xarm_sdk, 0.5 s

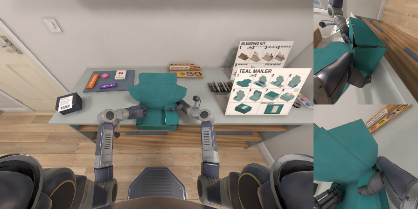R 521 -84 62, 14 93 -35, 94 -24 -26, 68, tips 15 5 124, 21 88 125, 4 89 125, -13 88 121, -27 90 109. L 487 113 28, 67 -3 -74, 1 100 -3, 31, tips 15 -28 123, 21 -74 125, 4 -74 125, -12 -72 122, -28 -74 109. Base. Head 0 52. Camera 107 0 607, 61 0 -79, 0 -100 0
right.set_servo_cartesian([521.3, -84.3, 61.5, -143.6, -64.2, 42.1])
right.set_gripper_position(605)
right.move_thumb(15.2, 5.0, 124.4)
right.move_index(20.9, 88.0, 125.1)
right.move_middle(4.1, 88.7, 125.4)
right.move_ring(-12.8, 88.5, 121.3)
right.move_little(-27.3, 90.2, 108.5)
left.set_servo_cartesian([487.4, 112.6, 27.7, -177.6, 42.4, -178.9])
left.set_gripper_position(274)
left.move_thumb(15.4, -28.4, 123.3)
left.move_index(20.9, -74.2, 125.0)
left.move_middle(4.2, -74.3, 124.7)
left.move_ring(-12.4, -71.7, 121.7)
left.move_little(-27.9, -73.8, 109.4)
base.move(0.0, 0.0, 0.0)
head.move(0.0, 52.0)

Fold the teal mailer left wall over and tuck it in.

right.set_servo_cartesian([542.1, -84.4, 61.5, -143.6, -64.2, 42.5])
right.set_gripper_position(602)
right.move_thumb(13.2, 5.8, 124.3)
right.move_index(20.9, 87.4, 125.5)
right.move_middle(4.2, 88.8, 124.7)
right.move_ring(-12.8, 88.7, 121.3)
right.move_little(-27.5, 90.2, 108.5)
left.set_servo_cartesian([507.5, 114.7, 26.5, -179.5, 42.7, -180.6])
left.set_gripper_position(15)
left.move_thumb(16.0, -40.6, 120.5)
left.move_index(20.9, -62.8, 123.6)
left.move_middle(4.2, -66.7, 123.9)
left.move_ring(-12.4, -65.8, 121.7)
left.move_little(-28.0, -67.9, 109.4)
head.move(-0.1, 52.0)
